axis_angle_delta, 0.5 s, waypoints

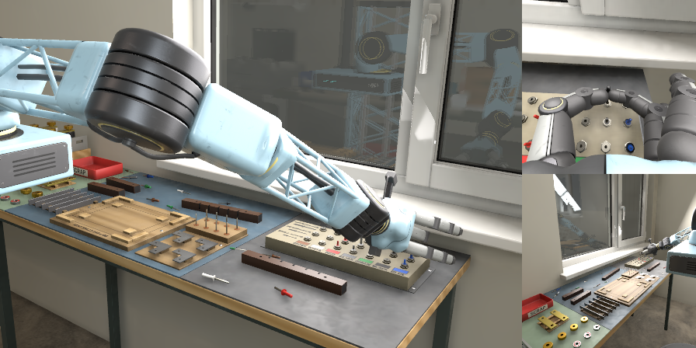R 634 -603 73, 90 -2 -43, -2 -100 0, 0, tips 0 -13 157, 30 107 170, 0 9 162, -30 107 170. Camera -449 -945 509, 80 53 -27, 55 -83 2

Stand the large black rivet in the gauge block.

position: 0.0 0.0 -1.4; rotation: 0.91 0.39 0.10 0.1; gripper: 0.0; thumb: 0.0 0.3 -0.2; index: 0.0 0.0 0.0; middle: 0.0 -0.6 -0.3; ring: 0.0 -0.2 0.1
